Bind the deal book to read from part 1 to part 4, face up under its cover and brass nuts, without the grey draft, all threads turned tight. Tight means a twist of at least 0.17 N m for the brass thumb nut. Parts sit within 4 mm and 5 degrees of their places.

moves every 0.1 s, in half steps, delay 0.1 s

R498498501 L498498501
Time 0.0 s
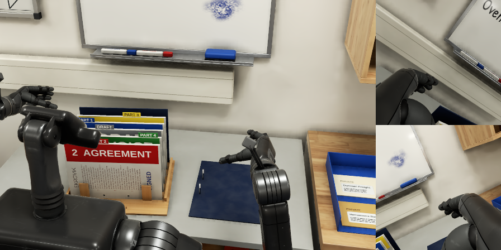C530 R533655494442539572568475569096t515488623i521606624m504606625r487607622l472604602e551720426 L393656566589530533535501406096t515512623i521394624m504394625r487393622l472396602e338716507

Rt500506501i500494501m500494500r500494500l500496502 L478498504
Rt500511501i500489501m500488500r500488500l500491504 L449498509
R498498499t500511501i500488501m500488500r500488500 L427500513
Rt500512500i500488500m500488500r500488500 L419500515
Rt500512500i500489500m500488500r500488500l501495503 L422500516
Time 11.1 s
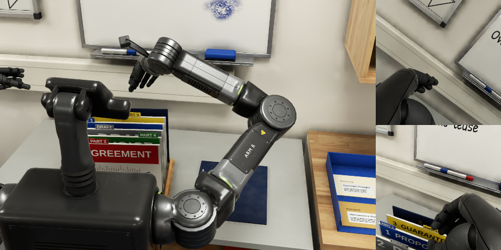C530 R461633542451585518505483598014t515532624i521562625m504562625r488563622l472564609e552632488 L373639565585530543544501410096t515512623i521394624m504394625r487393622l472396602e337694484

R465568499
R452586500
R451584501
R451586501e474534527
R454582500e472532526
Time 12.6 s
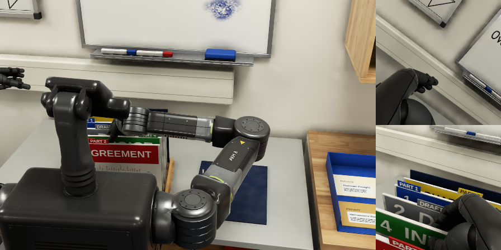C530 R440680544451585518505483598005t515537625i521558625m504557625r488557622l472559609e541653499 L374639565585530543544501410096t515512623i521394624m504394625r487393622l472396602e337694484

Rt499500500i500495500m500495500r500495500l501495500
Rt500508497i500497499m500498499l501496500
R501494498t503525489i499490495m500495496r501496498
R504468501492498500500t505539478i499483491m501492494r501494497l500499500
R509436502484494500500t506541476i499480490m501489494l501497499
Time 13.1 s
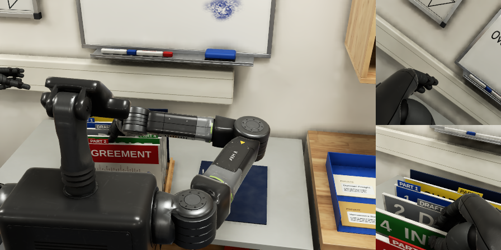C530 R440680543451586517505484599001t515539624i521555625m504554625r488553622l472554610e541653499 L374639565585530543544501410096t515512623i521394624m504394625r487393622l472396602e337694484

R516414500482492501500
R528414497484494502500r501493497
R547418496486496502500t506539477e524460479 Le501500502
R563426496488498501500e534466472
R579438494492498500500e545478465
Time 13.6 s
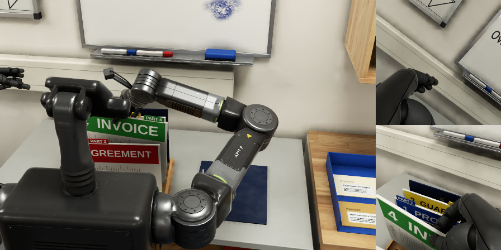C530 R448660543450587501500498600000t516540624i517555625m504553625r488550621l473551609e544643496 L374639565585530543544501410096t515512623i521394624m504394625r487393622l472396602e337694484

R591450493494498500500t504538477i502479490r500497499e555492459
R599460492494500500500e555500457
R604462493494500500500e556502452
R603464491e551502451
R603466491496500501500e549504450
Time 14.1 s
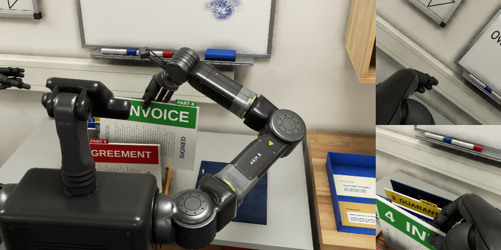C530 R472648542450586496499504600000t518540624i523555625m504553625r487550622l473551609e558641486 L374639565585530542544501410096t515512623i521394624m504394625r487393622l472396602e337694484

R601468492494502502500
R602470494492504500500
R598480497490506501500
R597490499486510504500
R593506500481516505500
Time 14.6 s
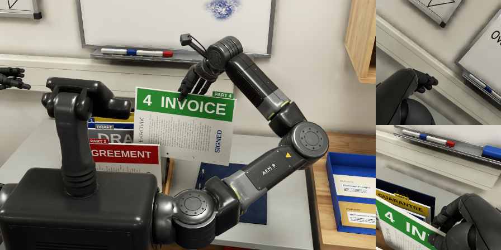C530 R499642541448585492502510599000t518540624i523555625m504553625r487551622l473551609e569642474 L374639565585530543544501410096t515512623i521394624m504394625r487393622l472396602e337694484

R590516503479522506500t501538477r501496498
R588520504477524506500
R588522504477526506500e514502476
R588524504477526506500r501495497
R588524504477524508500
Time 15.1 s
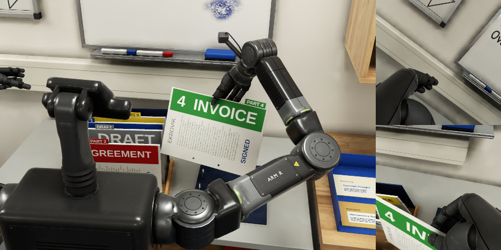C530 R522647543441580487521531593000t517540624i523555625m504553625r487551622l473551609e574645467 L374639565585530543544501410096t515512623i521394624m504394625r487393622l472396602e337694484

R588526506476524510500
R588526506476526512500
R586524504478526512500
R585526502479526514500
R581526501479526514500
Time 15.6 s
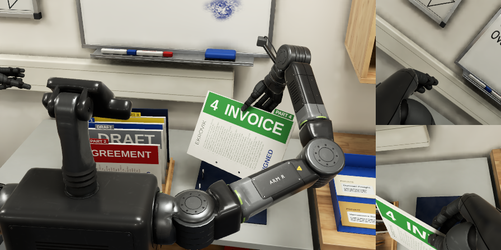C530 R546655545430570486537552577000t517540624i523555625m504553625r487551621l473551608e576647463 L374639565585530543544501410096t515512623i521394624m504394625r487393622l472396602e337694484

R575528501481524513500
R558532501481526515500e502506499
R537536499484526517500t500539477i497480490e506508492
R520538497484526519500e508512481
R507542494487526520500e511520479
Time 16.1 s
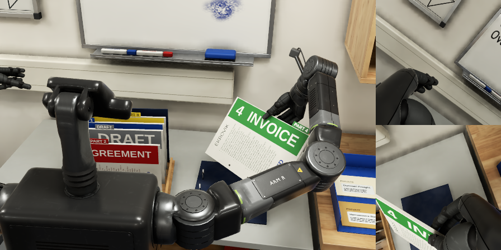C530 R561664546418557494544569558000t516540624i521555624m504553625r487551621l473551609e576649463 L374639565585530543544501410096t515512623i521394624m504394625r487393622l472396602e337694484

R498544494487528520500e512526474
R496546493487528520500
R494544493487528522500
R494544493489526521500
R494544493489526521500
